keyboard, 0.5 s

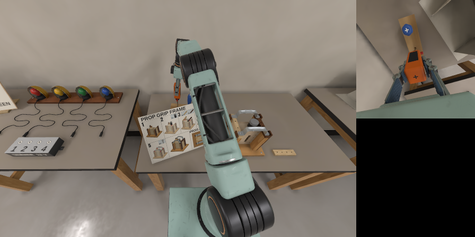R -7 536 695, -11 99 3, -11 2 -99, 41. Base. Head 0 50. Camera 1501, 0 77 64, 100 0 0

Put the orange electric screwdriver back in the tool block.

> f12 x10
